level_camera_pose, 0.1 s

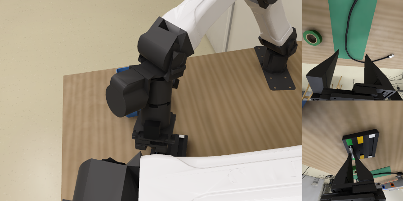R -9 568 419, -6 96 -27, 99 1 -17, 10. L -6 491 120, -2 100 0, 6 0 -100, 75. Camera 599, -3 71 70, 100 4 0
R498642355494596473599501483010 L498623280498600500506500400075

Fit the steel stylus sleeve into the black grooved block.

R498642355494596474599501483023
